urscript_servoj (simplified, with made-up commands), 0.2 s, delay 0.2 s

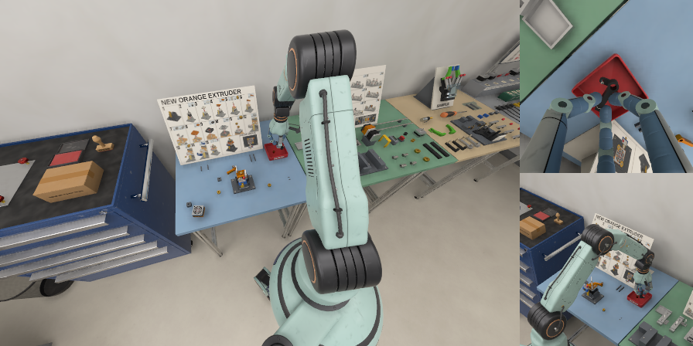R joints 32 38 92 5 44 -124, 449 -294 57, 0 0 -100, 4 100 0, 11, tips 0 -16 147, 11 6 147, -11 5 146. Torso joints 287. Base. Camera 27 164 678, 45 -36 -82, -63 -77 0
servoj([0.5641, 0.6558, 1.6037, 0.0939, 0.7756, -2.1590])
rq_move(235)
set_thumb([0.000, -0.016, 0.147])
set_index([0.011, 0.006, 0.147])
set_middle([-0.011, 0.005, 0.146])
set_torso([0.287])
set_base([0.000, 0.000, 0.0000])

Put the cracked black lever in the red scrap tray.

servoj([0.5608, 0.7097, 1.6041, 0.0989, 0.7216, -2.1614])
rq_move(255)
set_thumb([0.000, -0.012, 0.145])
set_index([0.010, 0.004, 0.146])
set_middle([-0.010, 0.003, 0.145])
